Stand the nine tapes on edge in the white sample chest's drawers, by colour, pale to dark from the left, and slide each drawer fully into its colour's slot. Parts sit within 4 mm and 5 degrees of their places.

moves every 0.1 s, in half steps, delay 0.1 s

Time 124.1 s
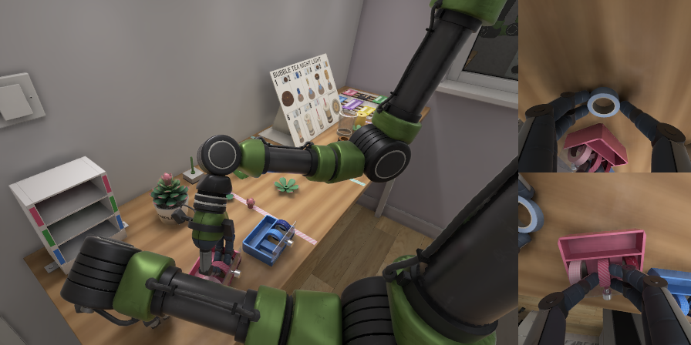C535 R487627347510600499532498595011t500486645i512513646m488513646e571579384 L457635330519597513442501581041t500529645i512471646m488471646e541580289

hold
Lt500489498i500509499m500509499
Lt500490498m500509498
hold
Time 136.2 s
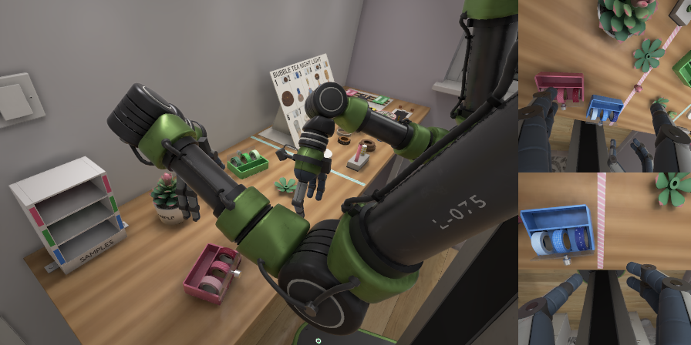C535 R538613381510599497553497585062t500460645i512539647m488539647e625575384 L478599376519598510534484593126t500575646i512426647m488425647e528575306

R529498518 L496500557490528528500
R524498515 L499500545493522521500
R518498510 L499498533494516515500
R513498504 L500498516497508508500
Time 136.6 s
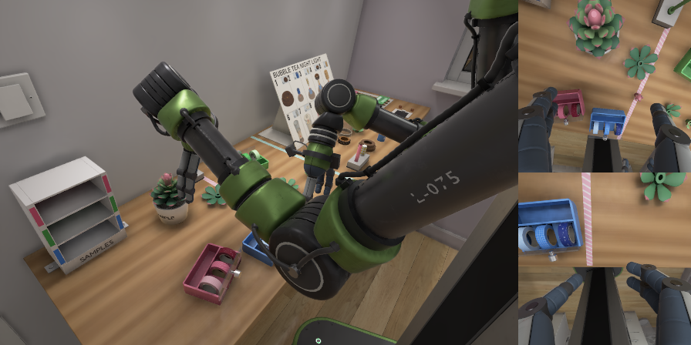C535 R543613385511599498553496585062t500460645i512539647m488539647e629574380 L477599386504600501550497586126t500575646i512426647m488425647e525571314

L501498506
hold
hold
hold
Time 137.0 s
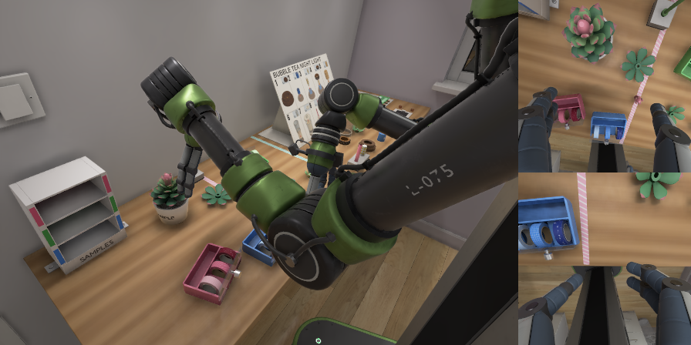C535 R545613386511599498553496585062t500460645i512539647m488539647e630573379 L477599389500600500554500584126t500575646i512426647m488425647e525571316

R500500500
hold
L499500496
hold
hold
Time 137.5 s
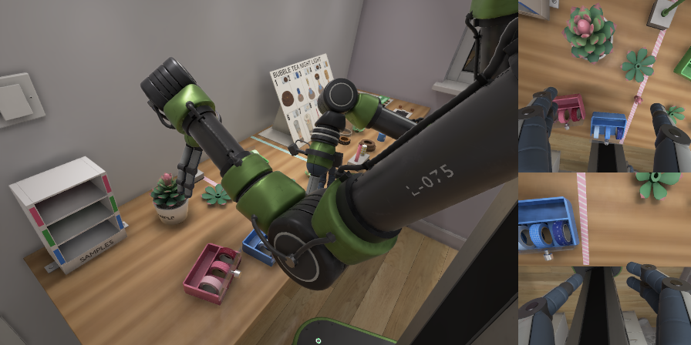C535 R545613386511599498553496585062t500460645i512539647m488539647e630573379 L477599388500600500554500584126t500575646i512426647m488425647e525571316

L502498498
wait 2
R502494498 L502494498
R502482498e498484500 L502482498e500484500
R502464498e498466500 L502464500e500466500
R502446498e498452500 L502446500e498450502
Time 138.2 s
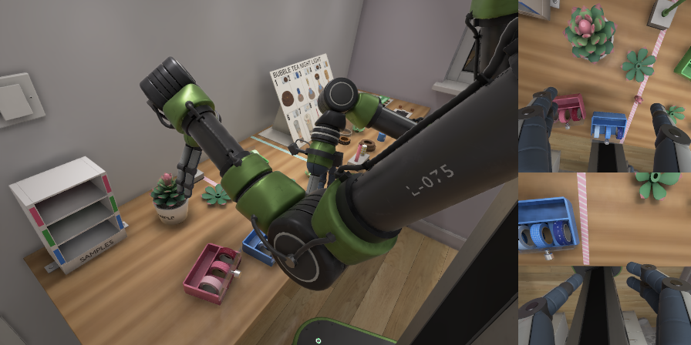C535 R545611386511599498553496585062t500460645i512539647m488539647e630571379 L477597388500600500553500584126t500575646i512426647m488425647e525569316

R502438498e496448501 L502436500e498444502
R502438498e496448501 L502438498e498444502
R502442500e496448501 L502442498e498446500
R502446500e498448500 L502446498e500448500
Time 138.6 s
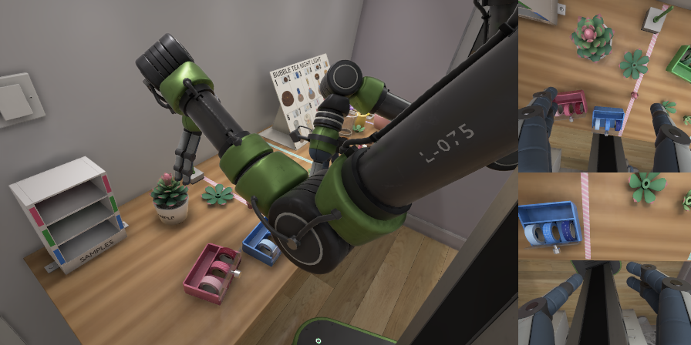C535 R545602386511599498553496585062t500460645i512539647m488539647e629565379 L477589388500600500554500584126t500575646i512426647m488425647e525562316

R502454500e500448500 L502452498e500448500
R502466498e502454500 L502466498e502456498
hold
R502494498 L502494498
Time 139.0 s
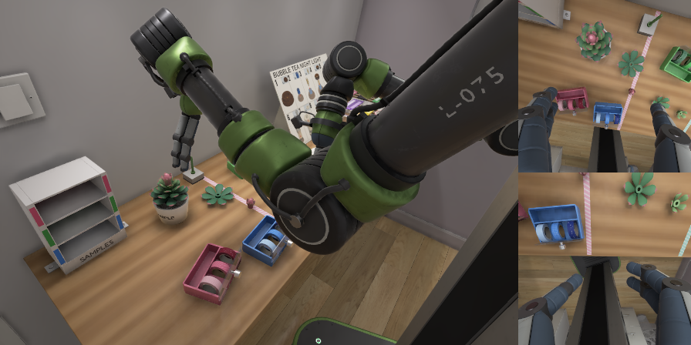C535 R545594386511599498553496585062t500460645i512539647m488539647e629556379 L477581388500600500553500584126t500575646i512426647m488425647e525553316

hold
hold
B500500499
B503496491
B509488476
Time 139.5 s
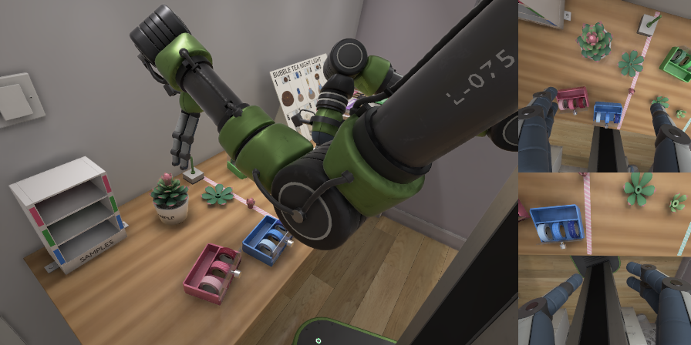C535 R545594386511599498553496585062t500460645i512539647m488539647e630554379 L477580388500600500554500584126t500575646i512426647m488425647e525552316

B516479458
B520472445
B523467437
B523466434
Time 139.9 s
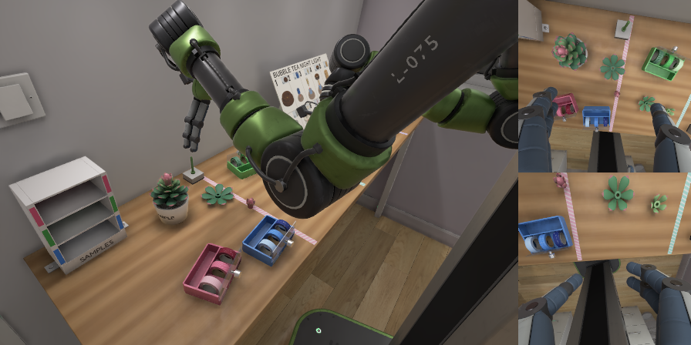C535 R549593399510599497562496578062t500460645i512539647m488539647e632554384 L481580409500600501563499578126t500575646i512426647m488425647e521552333

B522468436
R504498494500500500500 B519472443
R504496489 B516478455
B510486472
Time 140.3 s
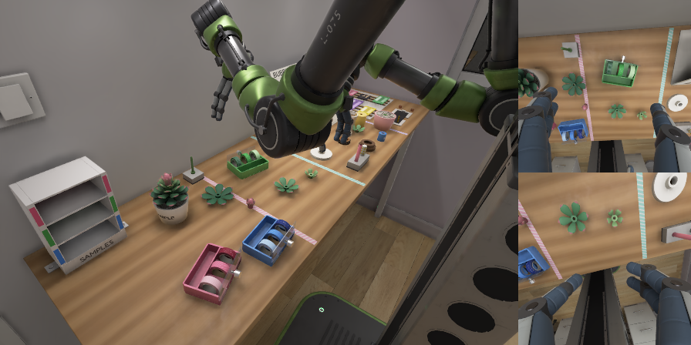C535 R559594424510599494576497565062t500460645i512539647m488539647e638554392 L494580447500600499576500565126t500575646i512426647m488425647e519552362

B504495489
hold
hold
hold
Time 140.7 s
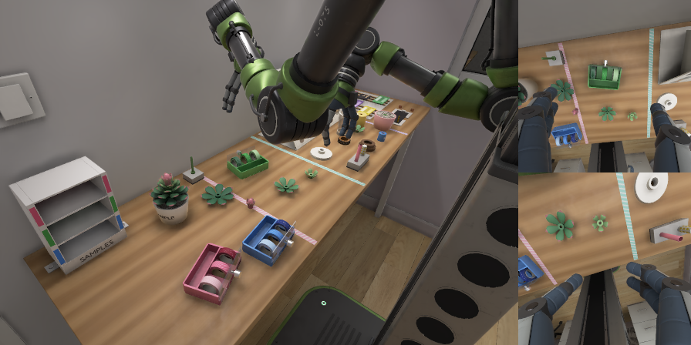C535 R562594429509599494579496561062t500460645i512539647m488539647e640554394 L499580455500600500579500561126t500575646i512426647m488425647e520552370

hold
hold
hold
hold
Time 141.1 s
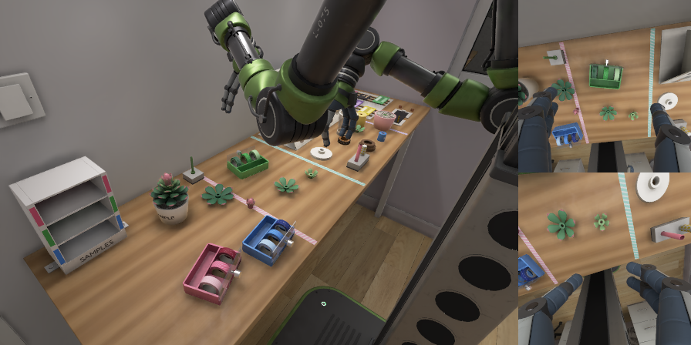C535 R562594429510599494579496561062t500460645i512539647m488539647e639554394 L499580455500600500579500561126t500575646i512426647m488425647e519552370

hold
L500500496
L501514497
L501534497
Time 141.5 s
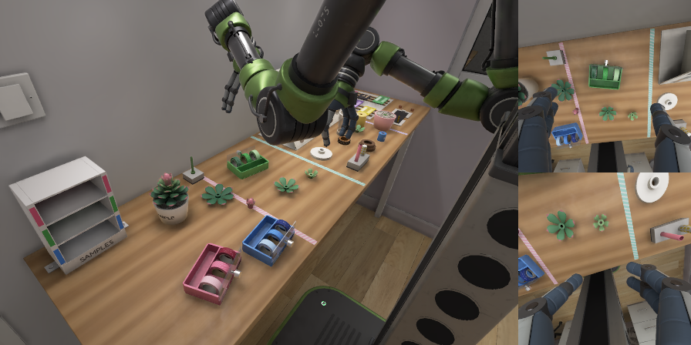C535 R562594429509599494579496561062t500460645i512539647m488539647e639554394 L499580455500600500579500561126t500575646i512426647m488425647e520552370

L501562497
L501586497
L499608498
L501622497
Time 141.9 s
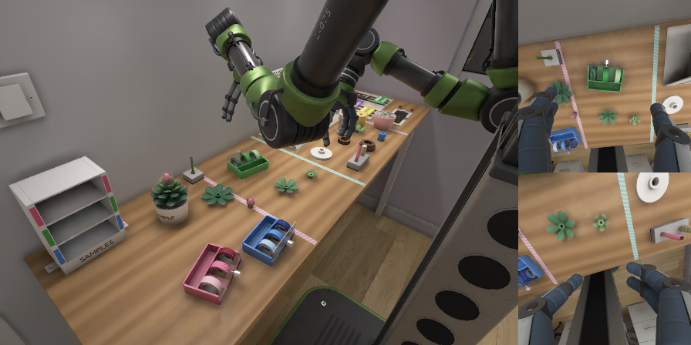C535 R562594429509599494579496561062t500460645i512539647m488539647e639554394 L499589455500600500579500561126t500575646i512426647m488425647e520553368

L501622497
L501612497
L501588497
L501564497
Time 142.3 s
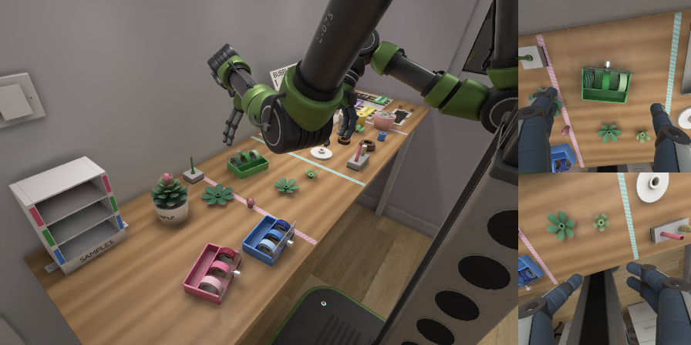C535 R562594429509599494579496561062t500460645i512539647m488539647e639554394 L499611455500600499579500561126t500575646i512426647m488425647e521554366

L501536497
hold
hold
hold
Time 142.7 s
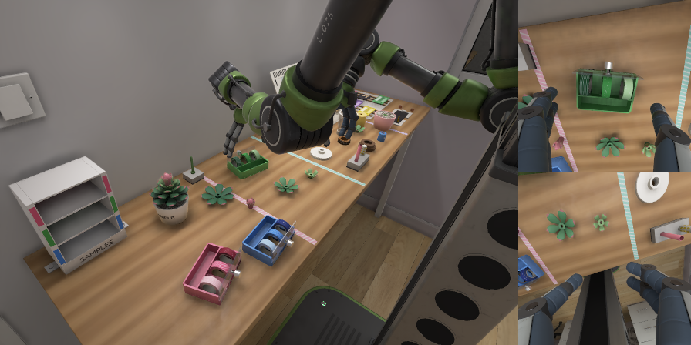C535 R562594429509599494579496561062t500460645i512539647m488539647e639554394 L499618455500600500579500561126t500575646i512426647m488425647e521554366

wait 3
L500498500
hold
hold
L502498499
hold
hold
L502510499
L502522499
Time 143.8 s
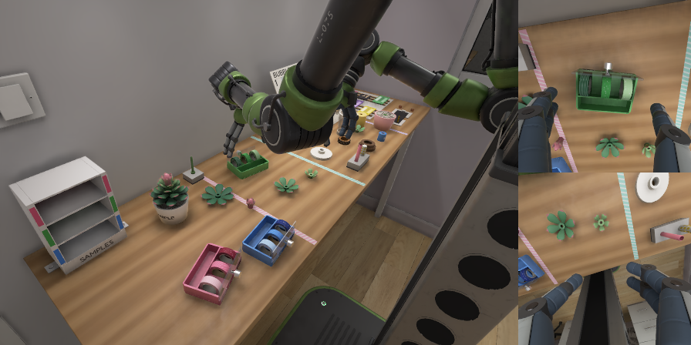C535 R562594429509599494579496561062t500460645i512539647m488539647e639554394 L499618455500600500579500561126t500575646i512426647m488425647e521554366

L502538499
L502546499
L502548499
L502546499
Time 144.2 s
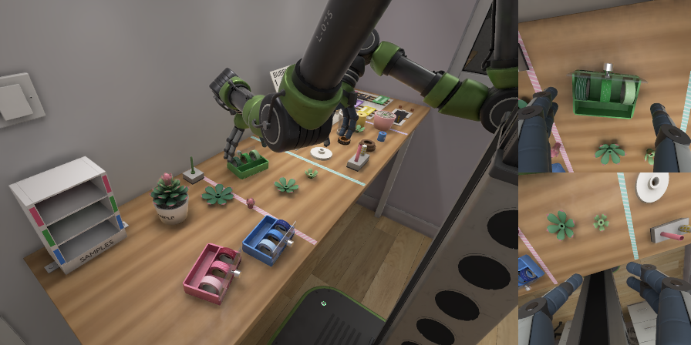C535 R562594429509599494579496561062t500460645i512539647m488539647e639554394 L499624455500600500579500561126t500575646i512426647m488425647e521553368

L501540497
L501534497t500496500i500504500m500505500
L501528497t500488500i500512500m500513500
L501522497
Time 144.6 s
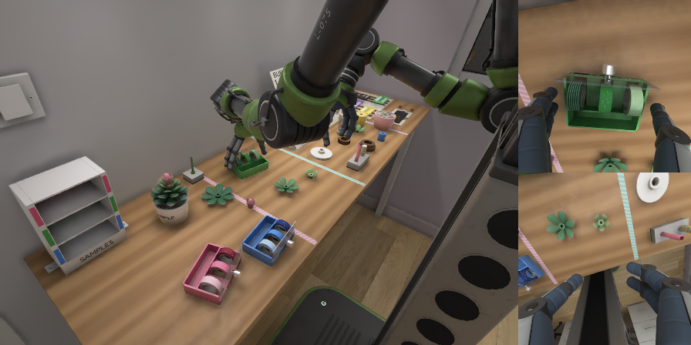C535 R562594429509599494579496561062t500460645i512539647m488539647e639554394 L499631455500600500579500561126t500573646i512429647m488429647e520552369

Lt500495500i500500499m500500499
L501506497t500493503i500504502m500504502
Lt500478505i500516504m500516504
Lt500464504i500530505m500530505
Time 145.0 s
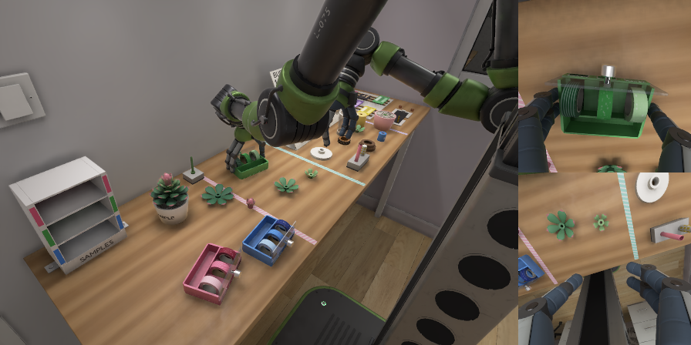C535 R562594429509599494579496561062t500460645i512539647m488539647e639554394 L499633455500600500579500561117t500567646i512433647m488433647e520552370

Li500529504m500529504
L501500497t500464501i500531502m500531502
L501486497
L501470493
L498450480
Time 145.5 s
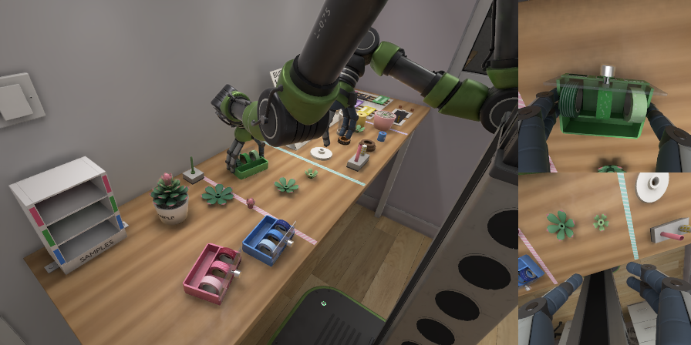C535 R562594429510599494579496561062t500460645i512539647m488539647e639554394 L499632455500600500579500561112t500564647i512435647m488435647e520553369

L500438462
L504434436
L509436420500502500500
L513450420500506500500
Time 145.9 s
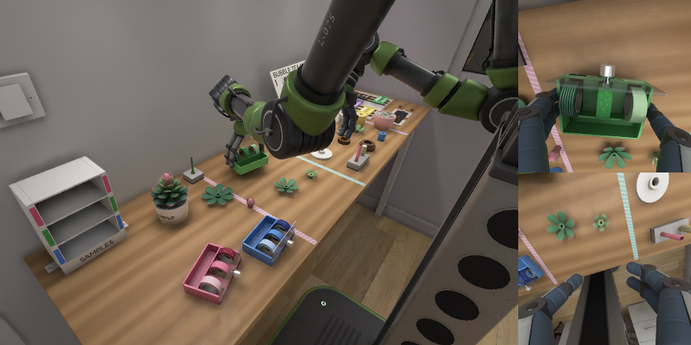C535 R562594429509599494579496561062t500460645i512539647m488539647e639554394 L499624450500600500579500561112t500564647i512435647m488434647e523556362

L516464432500512500500
L517478452500522500500
L517486468500530500500
L514492479501538502500
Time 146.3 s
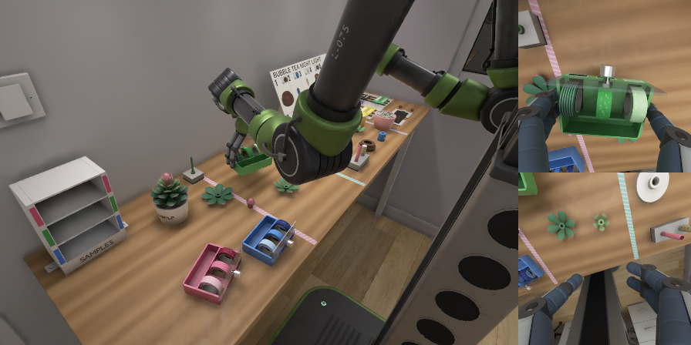C535 R562594429509599494579496561062t500460645i512539647m488539647e639554394 L502617438500600501584500554112t500563647i512435647m488434647e527560351

L513496486501544502500
L510498490504548503500
L511498492505548504500
L511500494507548505500
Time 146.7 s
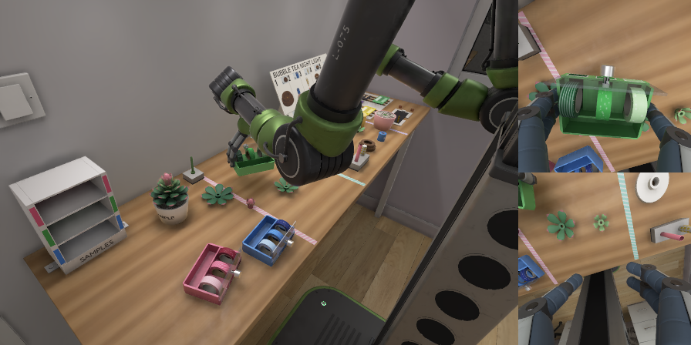C535 R562594429510599494579496561062t500460645i512539647m488539647e639554394 L503616436499600502595500531112t500564647i512435647m488434647e527559352

L512500496508546507500
L509502500511546508500
L508504502512544509500
L508504502513544511500
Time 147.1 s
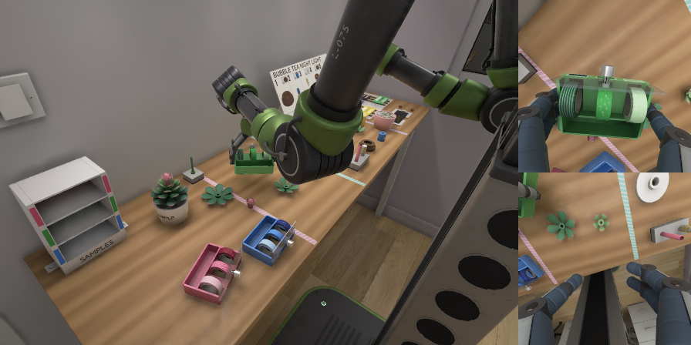C535 R562594429509599494579496561062t500460645i512539647m488539647e639554394 L505617436496600508600503505112t500564647i512435647m488434647e527559353

L506506503512544514500
L506504506513544516500
L504506507511544517500
L502506508510544515500
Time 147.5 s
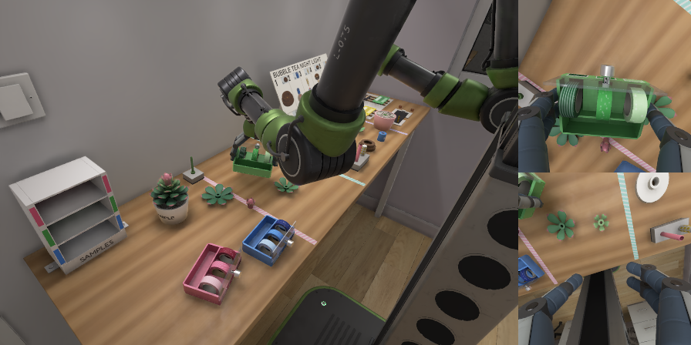C535 R562594429510599494579496561062t500460645i512539647m488539647e639554394 L506618437492598516598511483112t500564647i512435647m488434647e528560352

L500506509509546516500
L499506510506546515500
L499506510504546516500
L499506510503546514500
